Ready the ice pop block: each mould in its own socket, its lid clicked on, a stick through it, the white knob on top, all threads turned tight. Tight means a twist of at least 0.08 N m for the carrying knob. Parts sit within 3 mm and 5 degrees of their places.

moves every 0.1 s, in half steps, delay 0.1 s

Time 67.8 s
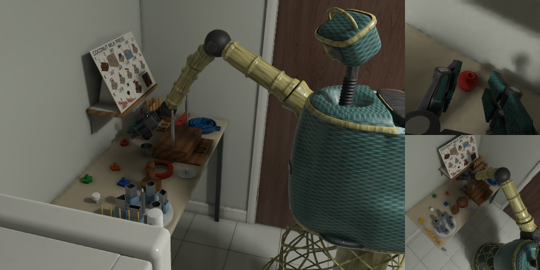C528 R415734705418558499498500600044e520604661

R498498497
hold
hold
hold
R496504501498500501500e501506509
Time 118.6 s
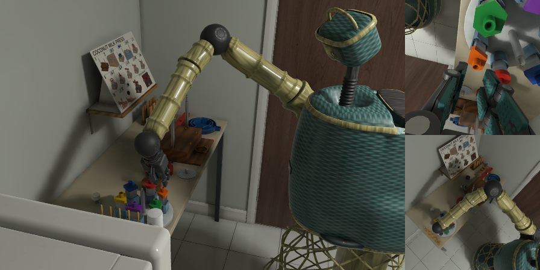C528 R466707558517589542407500537027e515589614

R495472421474572515500e507490507
R494480420476574518500e510486500
R493486418478574522500e515478490
R492494414481574525500e520470472
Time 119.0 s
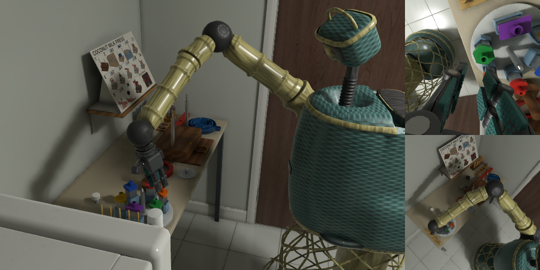C528 R465701540521597515440500580027e517586614

R491504415484572526500e521468457
R492514416488566525500e510484454
R494524427493554522500e507490447
R495528450496538515500e506492448
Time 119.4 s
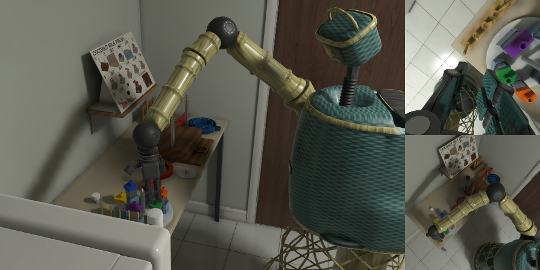C528 R463703522505600499487502599027e520581606

R498526475498520508500
R500518493499508506500
hold
hold
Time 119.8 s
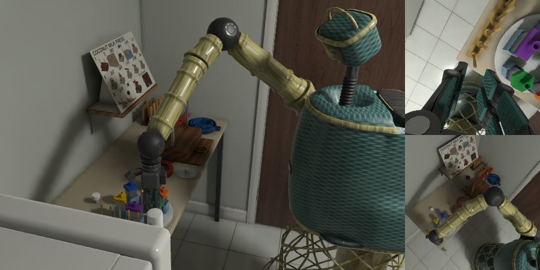C528 R462707517499600497501503600027e521580598

hold
R500512500499500498492
R500526500
R497542499
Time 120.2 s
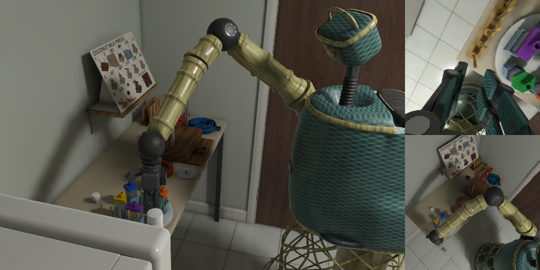C528 R463709517500600497501503600024e520580598

R499550498499500498500
R502544499
R500530500500500500500
R502514499
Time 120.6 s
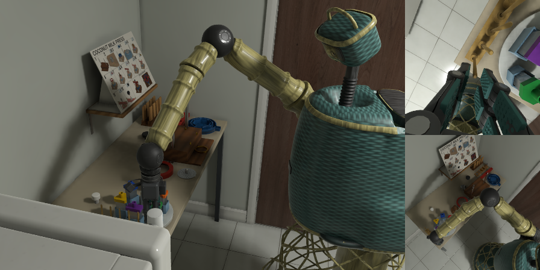C528 R462719517501600496501504600019e516586596

R502504499500500500481
R500500500
R500500500
hold
